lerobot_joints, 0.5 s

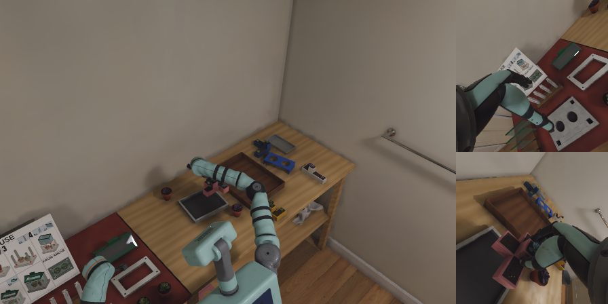R joints 116 66 -84 68 130 -147 169, 643 -390 147, -1 0 -100, -1 -100 0, 27, tips 12 19 104, 17 58 106, 3 59 105. L joints 42 112 30 111 150 -121 81, 413 340 314, 0 0 -100, -100 0 0, 81, tips 13 10 103, 18 -89 104, 3 -90 105. Torso joints 108. Base. Camera -413 543 1500, 56 -54 -63, -68 -73 3
{"right_j1.pos": 116.3, "right_j2.pos": 66.1, "right_j3.pos": -84.1, "right_j4.pos": 68.4, "right_j5.pos": 130.0, "right_j6.pos": -146.6, "right_j7.pos": 168.8, "right_grip.pos": 33, "right_thumb_x.pos": 12.5, "right_thumb_y.pos": 19.2, "right_thumb_z.pos": 104.3, "right_index_x.pos": 17.3, "right_index_y.pos": 58.2, "right_index_z.pos": 105.6, "right_middle_x.pos": 3.0, "right_middle_y.pos": 59.0, "right_middle_z.pos": 105.0, "left_j1.pos": 41.8, "left_j2.pos": 112.4, "left_j3.pos": 29.9, "left_j4.pos": 110.5, "left_j5.pos": 150.4, "left_j6.pos": -121.1, "left_j7.pos": 80.9, "left_grip.pos": 100, "left_thumb_x.pos": 12.7, "left_thumb_y.pos": 10.3, "left_thumb_z.pos": 103.3, "left_index_x.pos": 17.8, "left_index_y.pos": -89.1, "left_index_z.pos": 104.3, "left_middle_x.pos": 3.5, "left_middle_y.pos": -89.5, "left_middle_z.pos": 105.2, "t1.pos": 108.4, "forward.pos": 0.0, "left.pos": 0.0, "turn_left.pos": 0.0}

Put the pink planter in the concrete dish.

{"right_j1.pos": 117.7, "right_j2.pos": 63.4, "right_j3.pos": -95.3, "right_j4.pos": 68.7, "right_j5.pos": 130.1, "right_j6.pos": -136.1, "right_j7.pos": 171.7, "right_grip.pos": 15, "right_thumb_x.pos": 14.1, "right_thumb_y.pos": 37.3, "right_thumb_z.pos": 99.2, "right_index_x.pos": 16.8, "right_index_y.pos": 44.7, "right_index_z.pos": 101.3, "right_middle_x.pos": 3.3, "right_middle_y.pos": 52.5, "right_middle_z.pos": 102.9, "left_j1.pos": 42.0, "left_j2.pos": 112.3, "left_j3.pos": 30.1, "left_j4.pos": 110.4, "left_j5.pos": 150.7, "left_j6.pos": -121.5, "left_j7.pos": 81.2, "left_grip.pos": 100, "left_thumb_x.pos": 12.7, "left_thumb_y.pos": 10.3, "left_thumb_z.pos": 103.3, "left_index_x.pos": 17.8, "left_index_y.pos": -89.1, "left_index_z.pos": 104.3, "left_middle_x.pos": 3.5, "left_middle_y.pos": -89.5, "left_middle_z.pos": 105.2, "t1.pos": 107.8, "forward.pos": 0.0, "left.pos": 0.0, "turn_left.pos": 0.0}
